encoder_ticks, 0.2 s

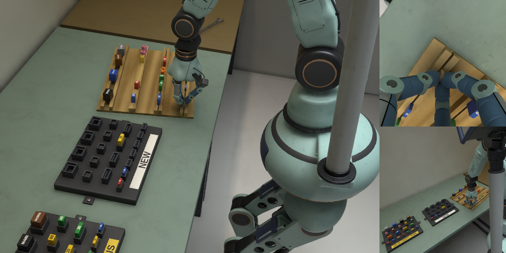R joints 4 13 135 1 25 -20, 319 -22 46, 0 0 -100, 96 26 0, 0, tips 0 -12 145, 4 3 146, -5 3 145. Torso joints 273. Base. Camera 150 1034 864, 10 -75 -65, -98 -19 7
2090,2191,3580,2062,2330,1820,0,0,-12,145,4,3,146,-5,3,145,273,0,0,2048

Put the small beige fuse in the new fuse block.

2066,2153,3569,2044,2377,1778,38,0,16,126,-29,-16,111,27,-17,112,273,0,0,2048
